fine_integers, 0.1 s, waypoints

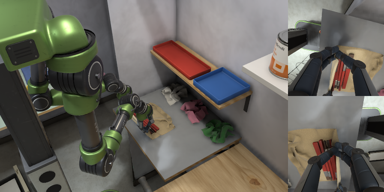R 395 -2 948, 2 0 -100, -100 -6 -2, 0, tips 0 -2 145, 12 5 148, -12 1 146. L 383 196 942, 0 0 -100, 99 11 0, 0, tips 0 6 146, 12 -1 147, -12 -3 147. Base. Camera -50 -884 1997, 35 68 -64, 86 -50 -7
39540,-168,94771,-22841,21419,-214,0,0,-247,14521,1151,522,14760,-1152,125,14589,38284,19559,94235,-20965,-23385,27,0,0,608,14569,1151,-114,14682,-1151,-293,14714,0,0,0

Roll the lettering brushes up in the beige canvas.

40650,-196,95213,-22906,21398,-139,59,0,1798,13325,1151,-1408,13806,-1151,-1306,13838,39123,19564,94775,-21029,-23408,-12,0,0,-1686,13235,1151,1649,13719,-1151,1600,13710,13,-9,-2
